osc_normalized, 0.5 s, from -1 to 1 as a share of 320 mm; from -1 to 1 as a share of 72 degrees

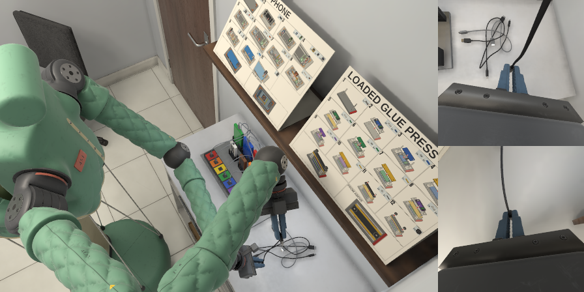R 750 -358 617, 8 -70 -71, 99 11 0, 7. L 733 -310 152, 67 7 -74, 10 -99 0, 8. Base. Camera 577 -700 1625, 3 54 -84, 100 -9 -3

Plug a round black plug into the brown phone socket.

[-0.071, 0.155, -0.303, 0.056, 0.019, 0.031, 1.00, 0.003, 0.287, 0.229, 0.013, 0.005, -0.087, 1.00, 0.000, 0.000, 0.000]
